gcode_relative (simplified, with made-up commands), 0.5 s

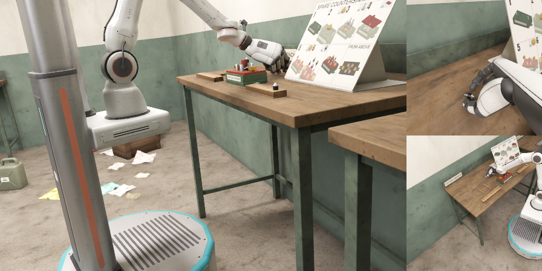R 727 -125 878, 57 24 -79, 40 -92 1, 15, tips 29 38 177, 30 93 178, 8 57 91, -14 53 84, -31 54 77. Base. Camera -375 -1227 1058, 50 82 -28, 83 -55 -11

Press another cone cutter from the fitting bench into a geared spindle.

G91 G1 X0.2 Y0.0 Z-3.4 A0.1 B0.0 C0.2 S15.3
M100 (thumb) 2.1 0.1 0.6
